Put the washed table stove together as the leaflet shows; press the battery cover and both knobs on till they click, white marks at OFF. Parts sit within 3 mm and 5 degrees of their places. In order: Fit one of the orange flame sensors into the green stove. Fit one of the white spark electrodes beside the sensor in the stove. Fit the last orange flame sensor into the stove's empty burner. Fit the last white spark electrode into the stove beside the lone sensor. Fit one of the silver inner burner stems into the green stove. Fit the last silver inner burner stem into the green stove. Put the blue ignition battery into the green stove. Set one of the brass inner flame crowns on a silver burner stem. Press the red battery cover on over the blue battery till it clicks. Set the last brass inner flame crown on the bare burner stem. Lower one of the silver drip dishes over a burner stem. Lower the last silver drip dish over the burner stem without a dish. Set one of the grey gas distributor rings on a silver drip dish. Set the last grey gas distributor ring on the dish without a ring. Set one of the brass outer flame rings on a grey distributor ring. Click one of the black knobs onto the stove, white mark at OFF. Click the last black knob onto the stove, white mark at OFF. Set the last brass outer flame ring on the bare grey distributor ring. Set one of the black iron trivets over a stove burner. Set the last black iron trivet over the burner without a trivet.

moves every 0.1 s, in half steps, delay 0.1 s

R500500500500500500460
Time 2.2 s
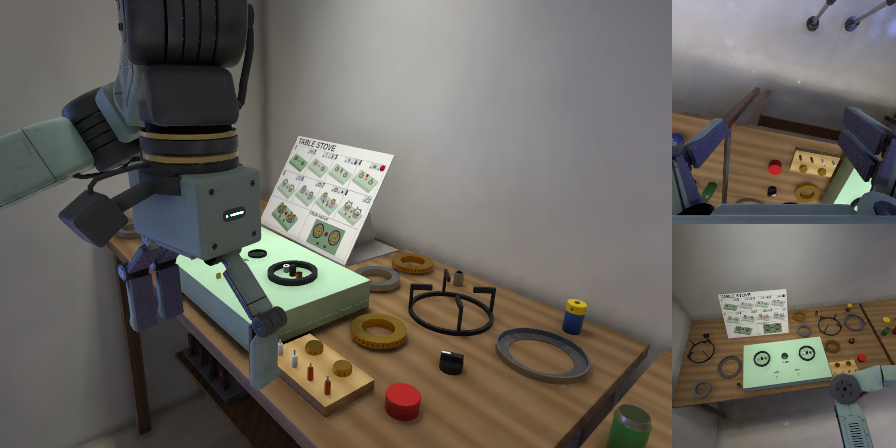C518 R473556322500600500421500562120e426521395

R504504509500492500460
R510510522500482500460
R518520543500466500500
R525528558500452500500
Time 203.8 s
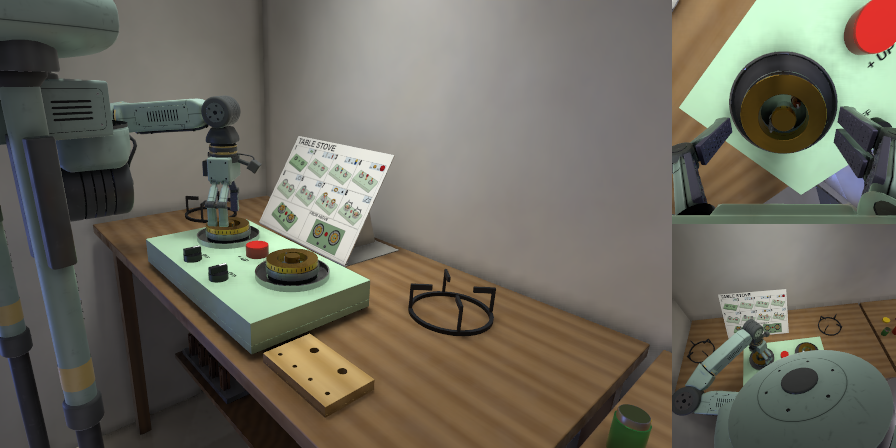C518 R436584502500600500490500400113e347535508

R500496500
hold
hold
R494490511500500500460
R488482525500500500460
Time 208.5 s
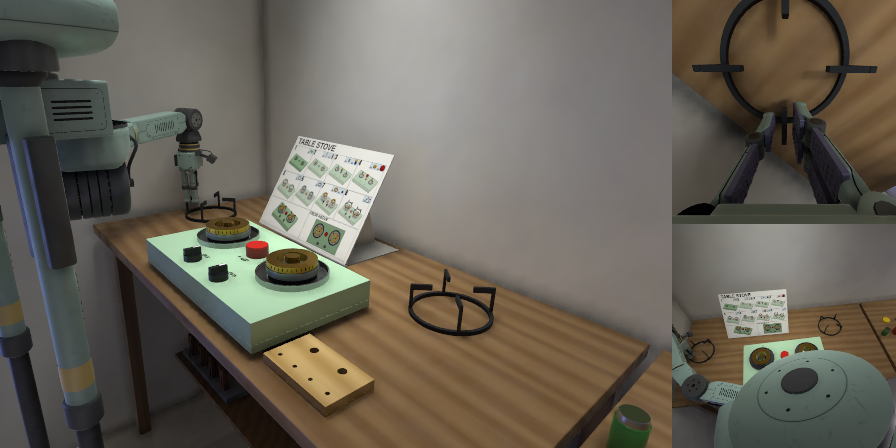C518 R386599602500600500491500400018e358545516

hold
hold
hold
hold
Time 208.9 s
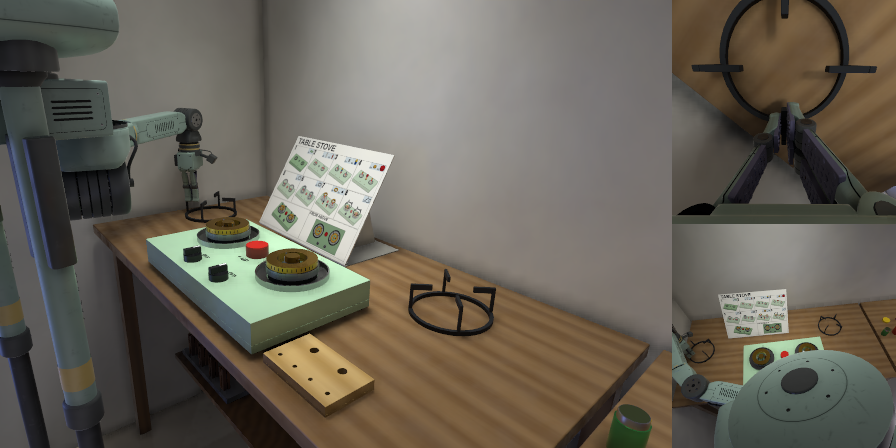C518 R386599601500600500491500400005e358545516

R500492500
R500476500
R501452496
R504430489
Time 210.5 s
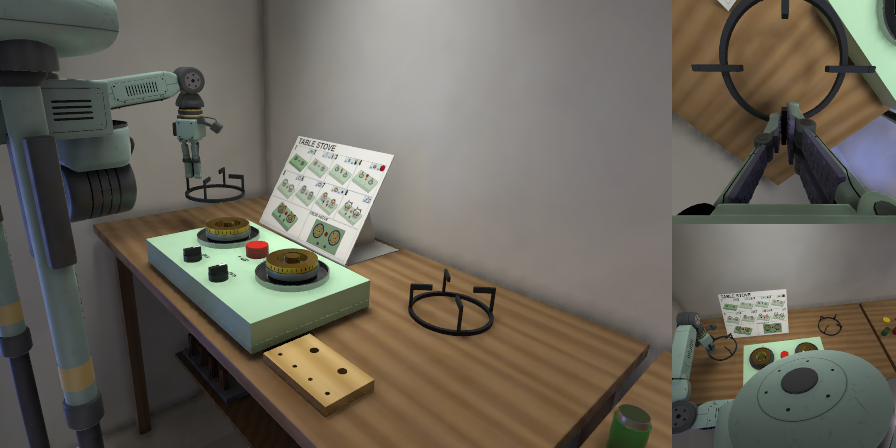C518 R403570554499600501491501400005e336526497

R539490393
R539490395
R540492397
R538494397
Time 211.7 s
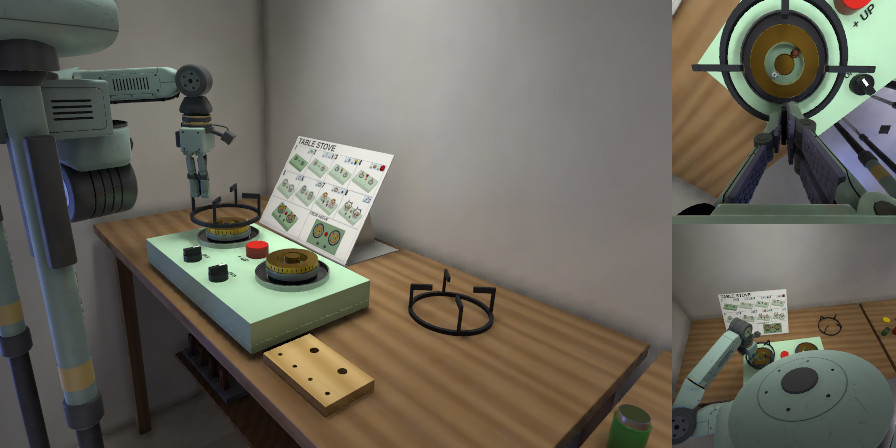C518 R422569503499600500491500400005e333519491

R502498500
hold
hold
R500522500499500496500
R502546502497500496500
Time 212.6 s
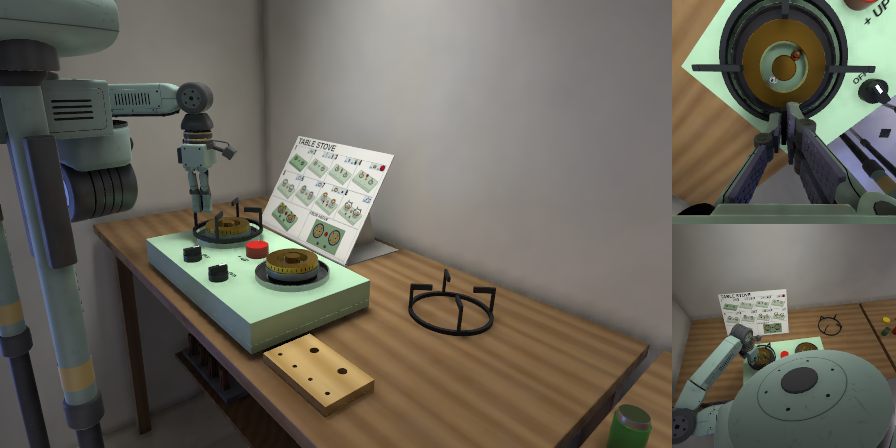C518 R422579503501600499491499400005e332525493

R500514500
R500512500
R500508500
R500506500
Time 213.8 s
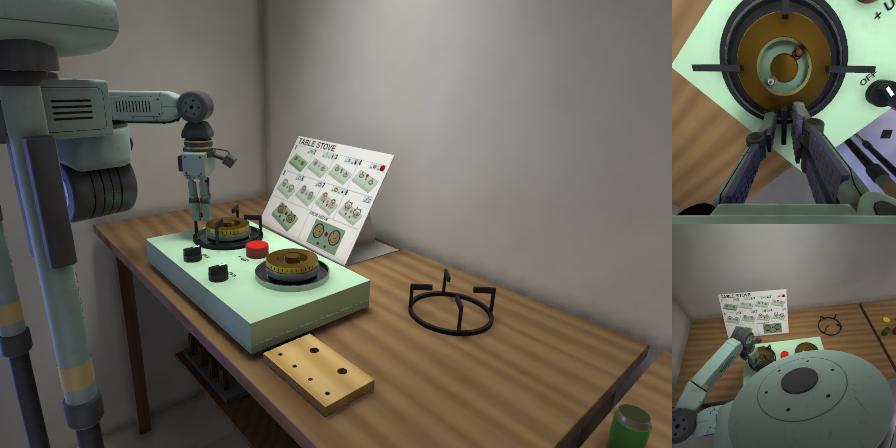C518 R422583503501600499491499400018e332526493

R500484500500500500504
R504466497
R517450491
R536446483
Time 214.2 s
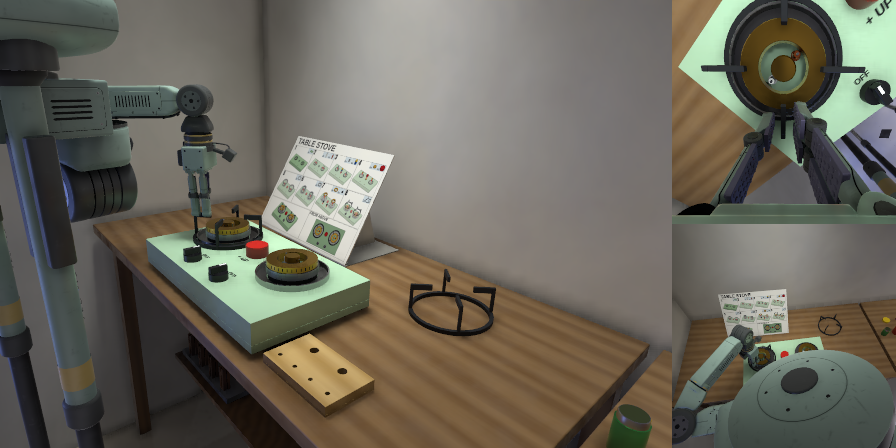C518 R423578502501600499491499400022e332525493

R564456470
R590470459e589476563
R601488453e607490574
R603500450500498500500e618504574
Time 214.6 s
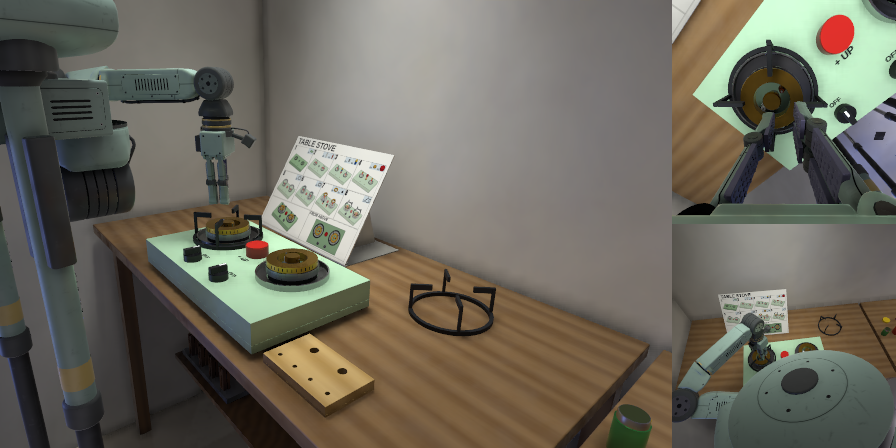C518 R440570494501600499491499400022e350517504

R603504450e621498561
R603506450e623504550
R605508450e630508543
R603508450e627506529
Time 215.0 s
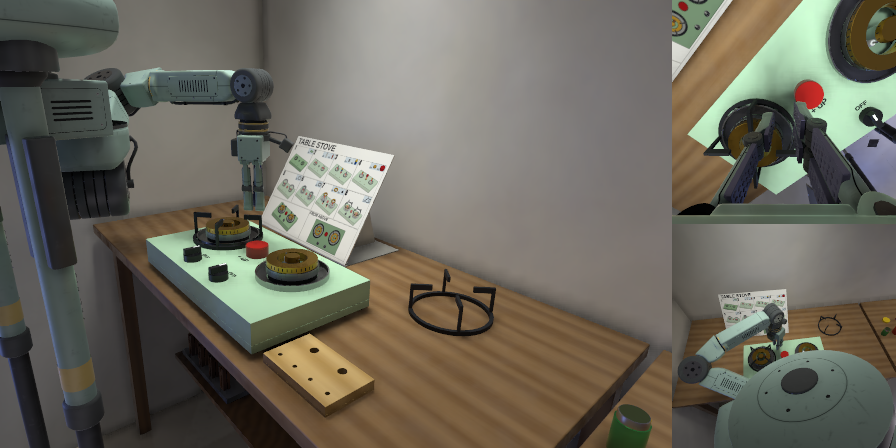C518 R461571484500600499492499400022e377517516

R605508450e633518524
R601508451e626516511
R603508450e624506497
R603508452
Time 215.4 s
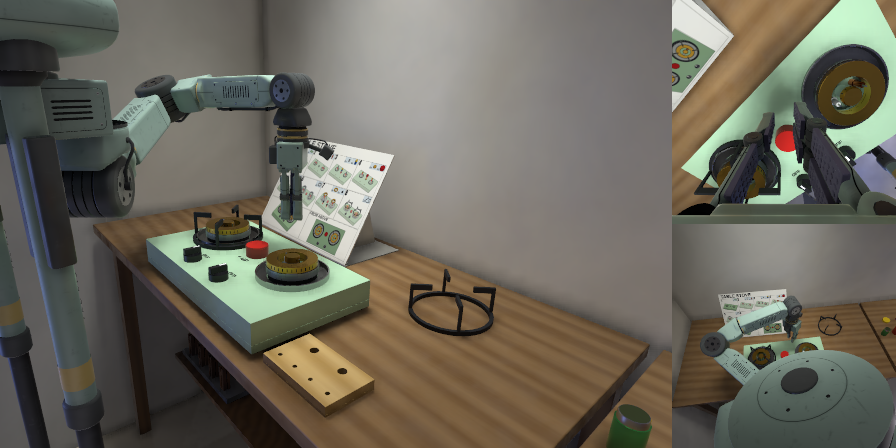C518 R480572475500600499492499400022e398519518

R603506452
R603506452
R603506452
R605508452502498498500
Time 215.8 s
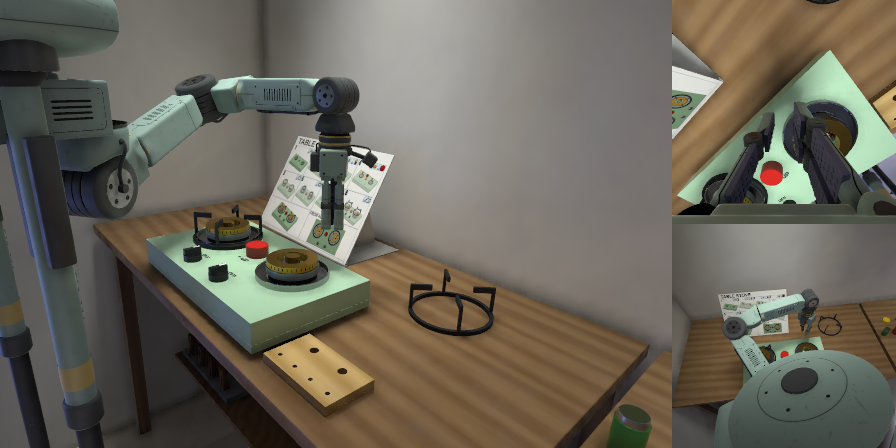C518 R502574464500600499492499400022e422518513

R603508452
R603508452
R601514455
R601522455500500498500
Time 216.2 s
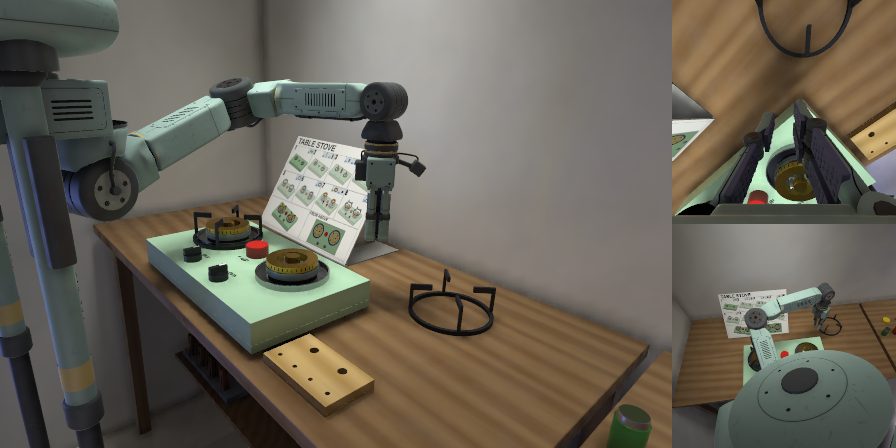C518 R524576454500600500493500400022e444519503

R590536459
R579548465
R555554478
R533552490
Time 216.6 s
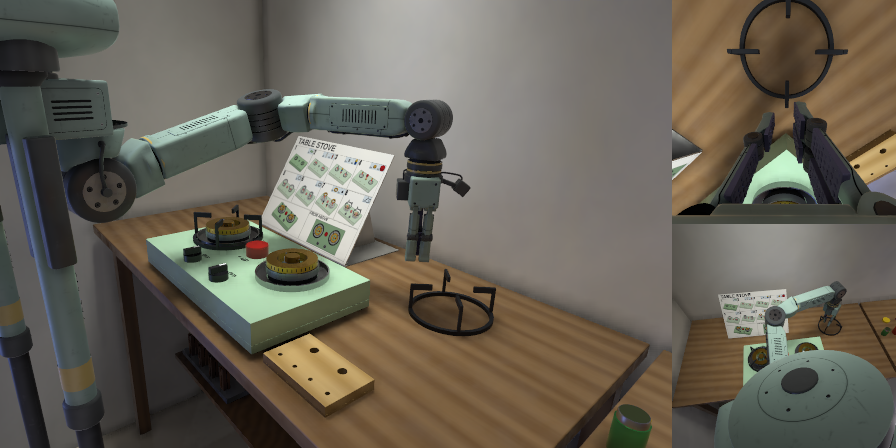C518 R542585445499600500493500400022e463526488

R514538497
R505520503
hold
hold
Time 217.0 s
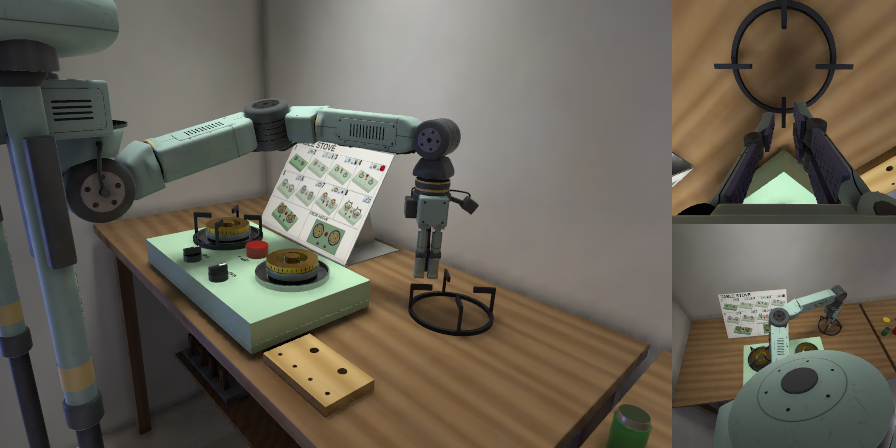C518 R544590444500600500493500400022e464529487

hold
R500516500
R500530500
R500532500
R500522500
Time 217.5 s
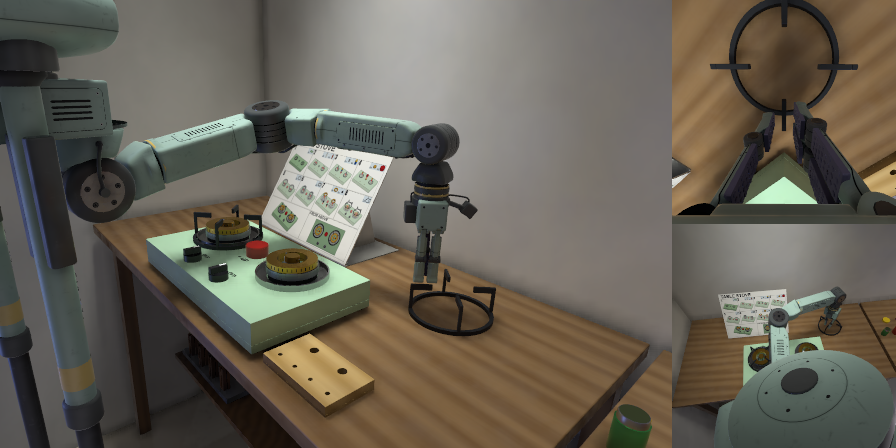C518 R544594444500600500493500400022e465531488

R500520500
R500522500
R500518500
R500512500
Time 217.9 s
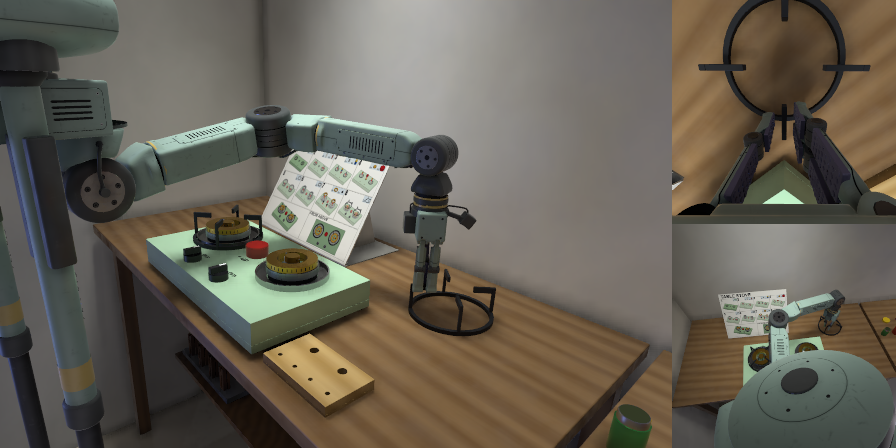C518 R544599444500600500493500400022e465533488

hold
hold
hold
R500500500500500500478
hold
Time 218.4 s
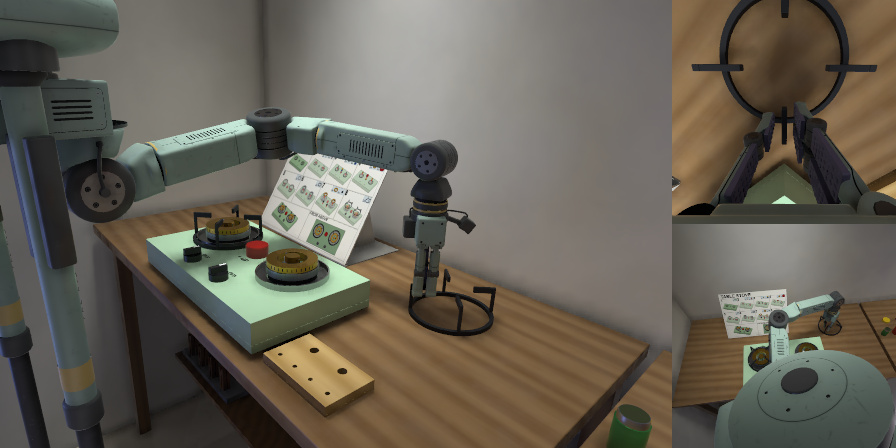C518 R544600444500600500493500400022e465533488

hold
hold
hold
hold
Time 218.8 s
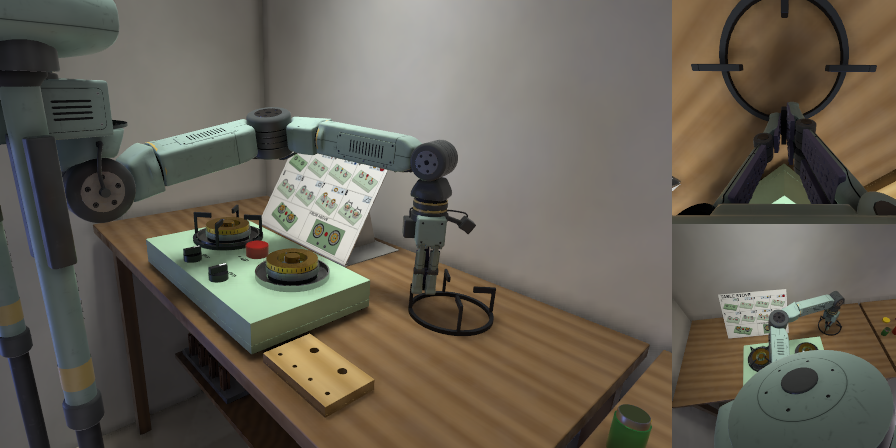C518 R544600444500600500493500400005e465533488

hold
hold
R500490500
R500476500
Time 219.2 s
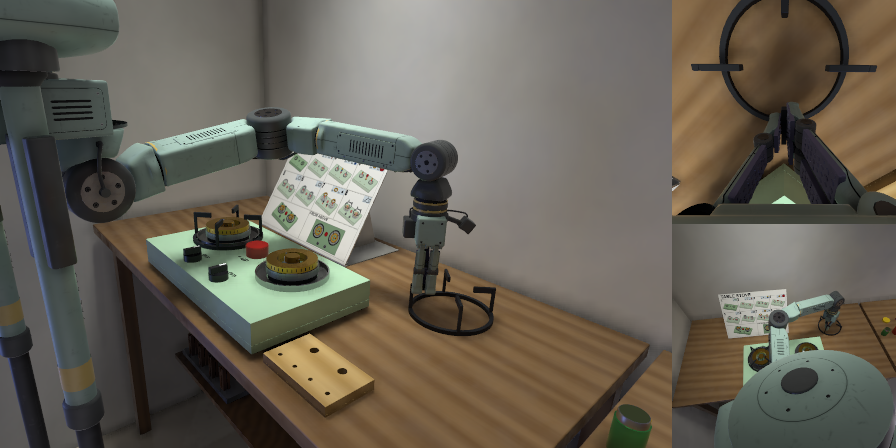C518 R544600444500600500493500400005e465533488

R498452498
R490434500
R478418502
R460408503
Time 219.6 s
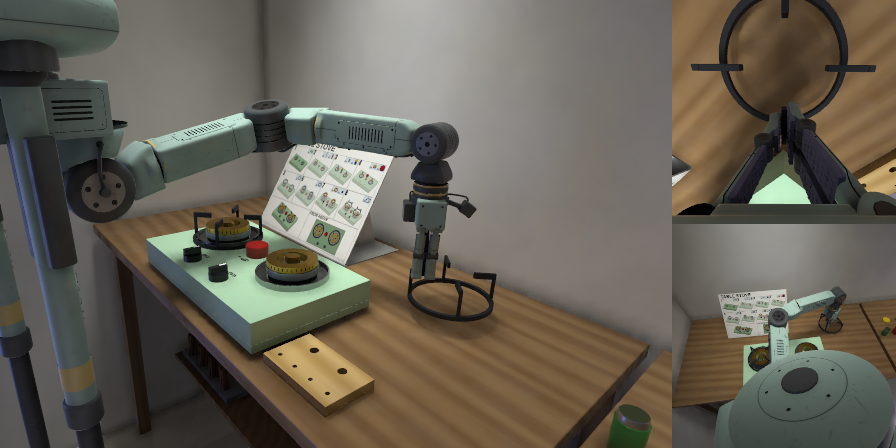C518 R543589444500600500493500400005e464529488

R440416505
R420430507
R406448507500502500500
R396466509e433492555
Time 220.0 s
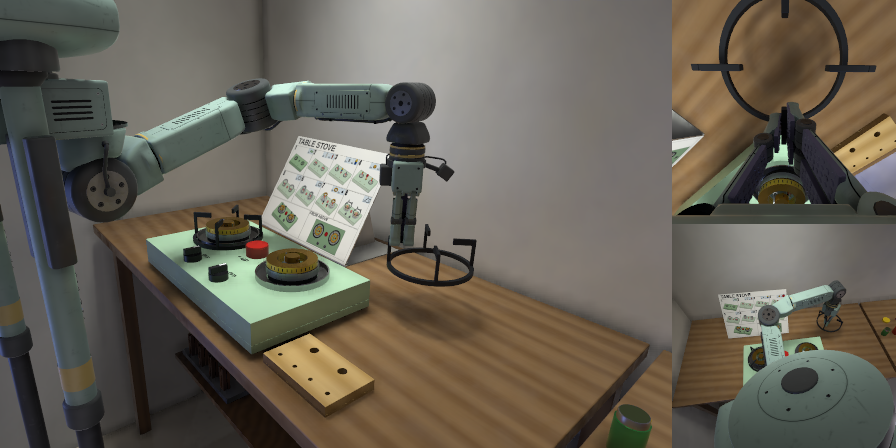C518 R526572446501600500492500400005e451517496

R394480510e437516556
R394488510e433512553
R390490508
R392490508
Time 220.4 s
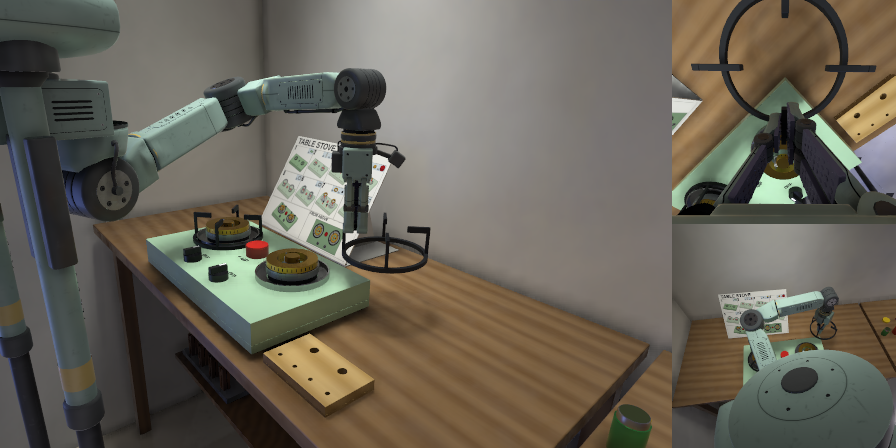C518 R504569448501600500492500400005e436518507

R392492508
R392492510
R394494508500502502500
R396496507
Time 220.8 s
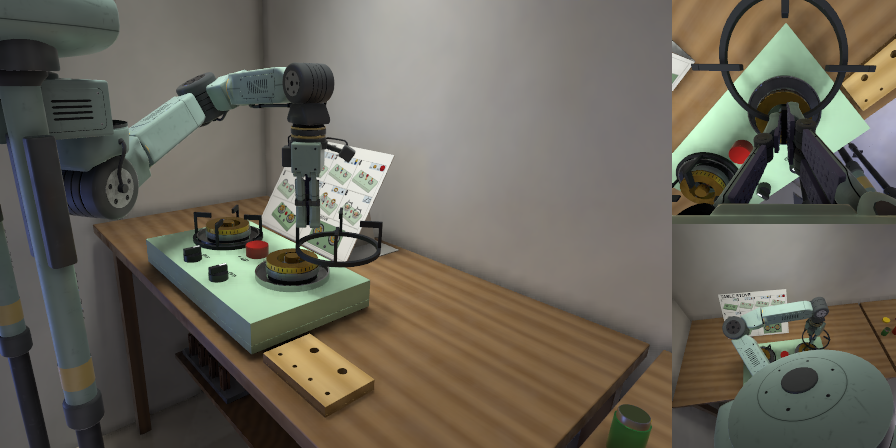C518 R484568449501600500492500400005e424517513

R410500507
R430502507
R452506503498500500500
R476506500
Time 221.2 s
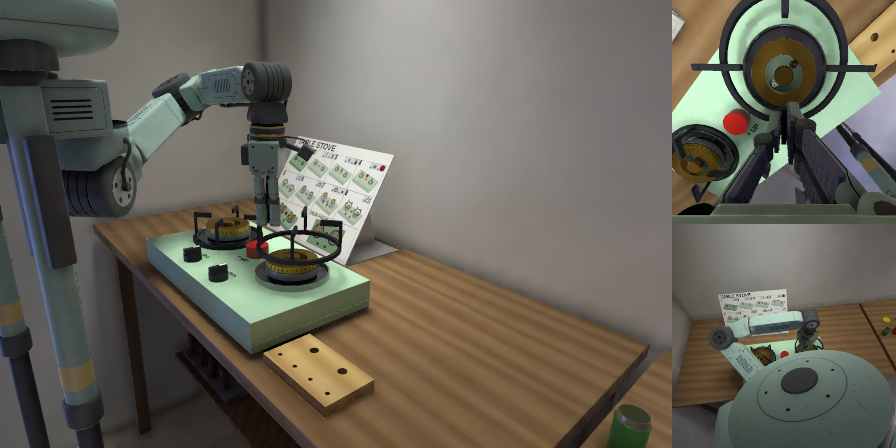C518 R466569451500600500491500400005e407519517

R490504500
R498502500
hold
hold
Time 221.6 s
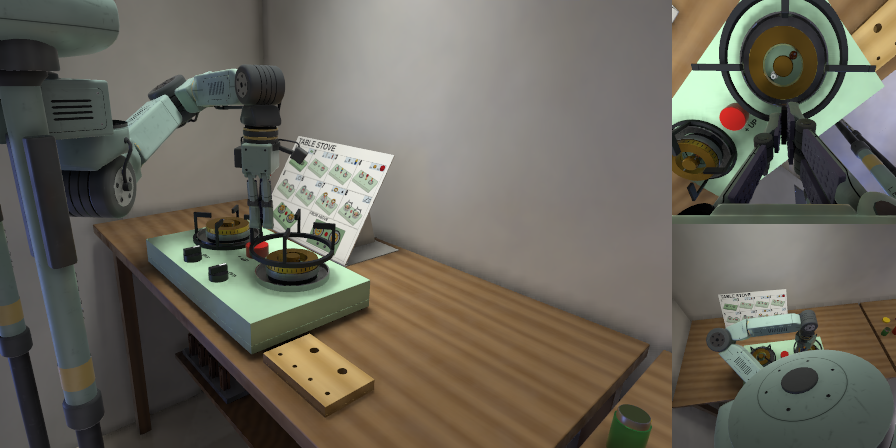C518 R465570451499600500491500400005e406520518

hold
R500522500499500496500e496522509
R498544500497500494500
R498544500
R498530500
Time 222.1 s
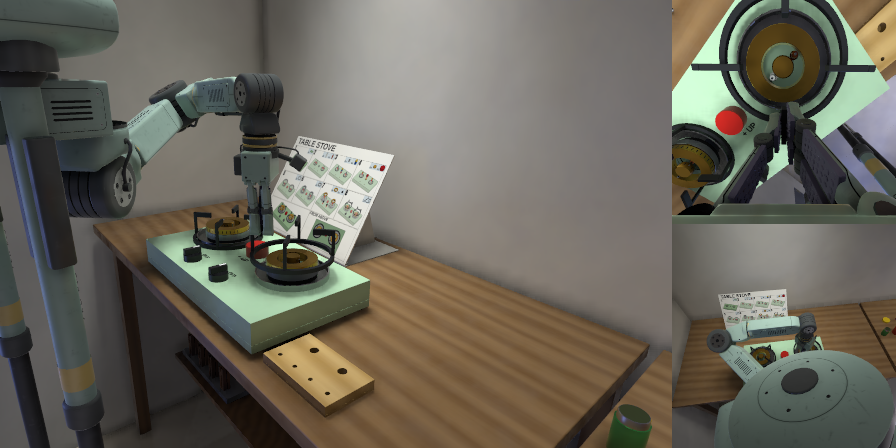C518 R465575451501600499491499400005e406523519

R500522500
R500518500
R500514500
R500512500
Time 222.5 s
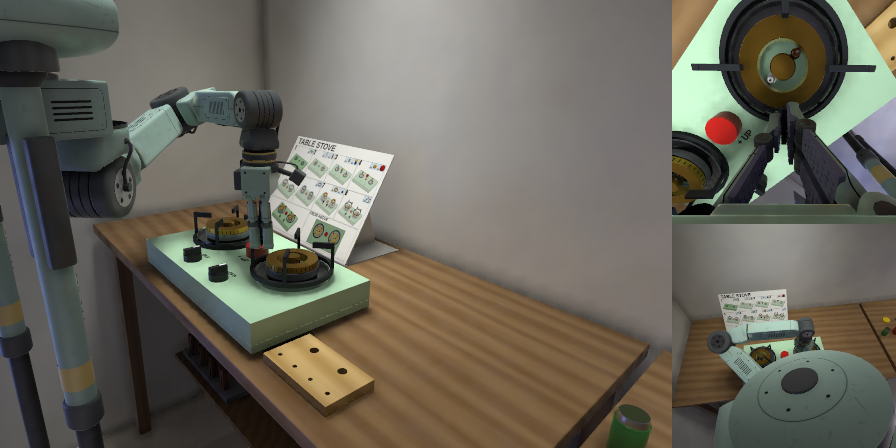C518 R465581451501600499491499400005e405526520

R500508500
R500506500
hold
hold
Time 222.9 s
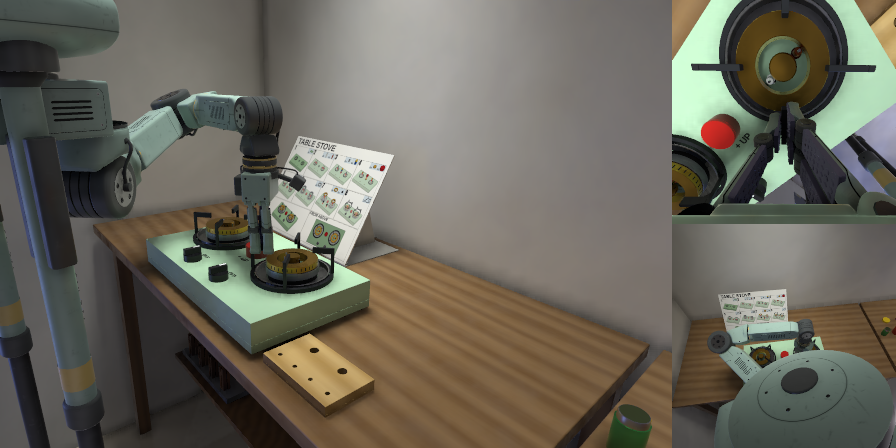C518 R465583451501600499491499400005e405527520

R500498500500500498500
hold
R500500500500500500512
hold
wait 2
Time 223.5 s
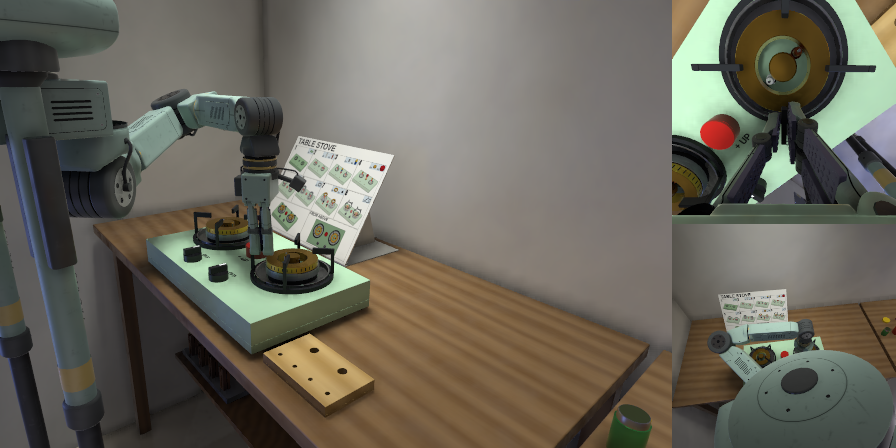C518 R465583451501600499491499400011e406527520

hold
hold
R500478500500500500540
R500450500500500500540
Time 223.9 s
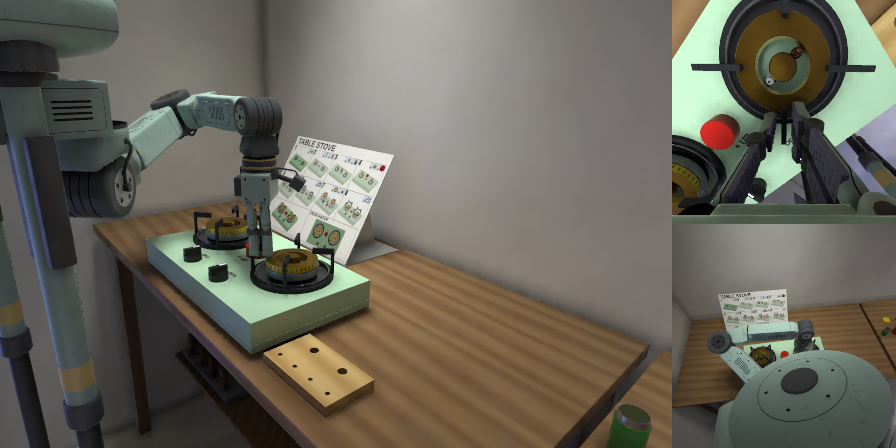C518 R465583451501600499491499400018e405527520

R500420500500500500540
R500404500500500500540
R500406500500500500540
R500418500500500500540
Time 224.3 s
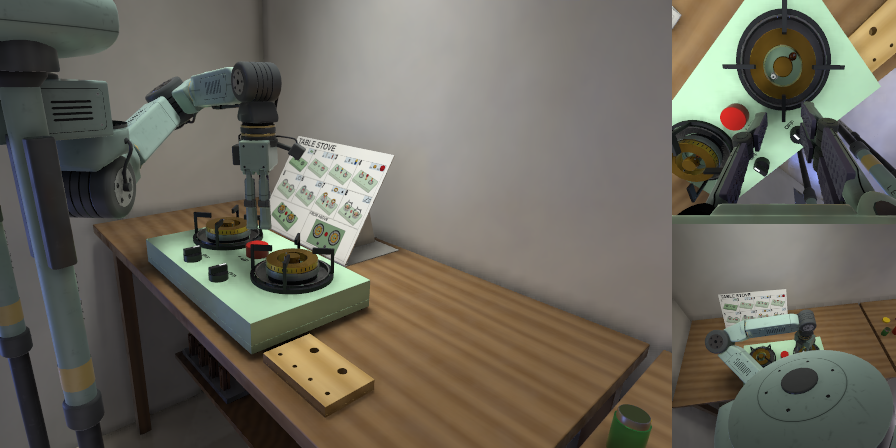C518 R465563451502600499491499400048e404519518

R500448500500500500532
R500472500
hold
hold
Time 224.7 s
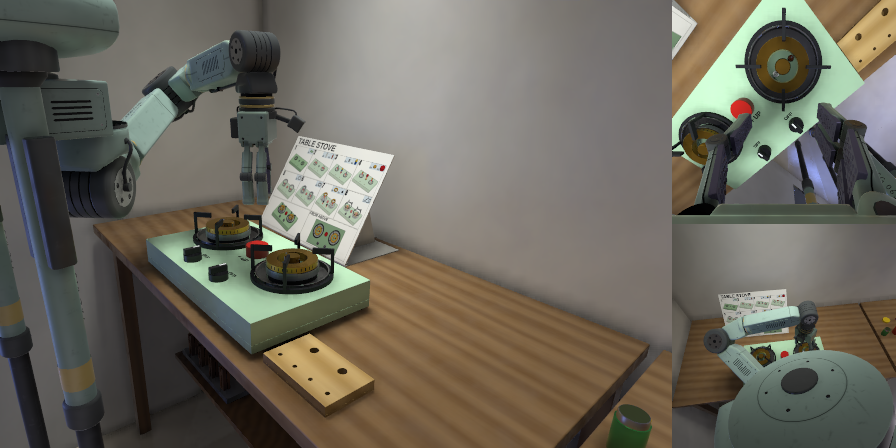C518 R465556451502600499491499400080e404515516

hold
hold
hold
hold
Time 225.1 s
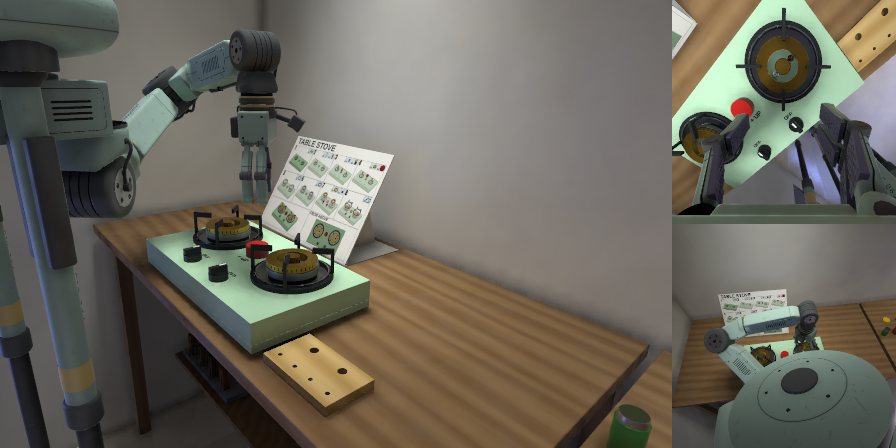C518 R465556451502600499491499400080e404515516

hold
hold
hold
hold
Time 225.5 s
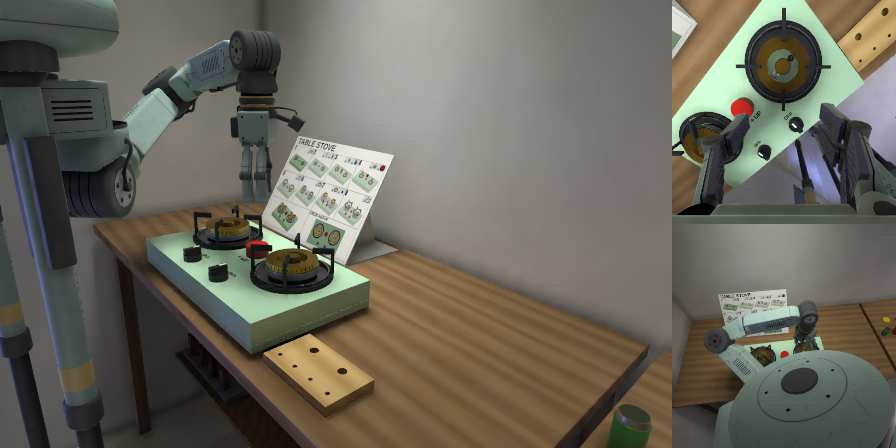C518 R465556451502600499491499400080e404515516

done
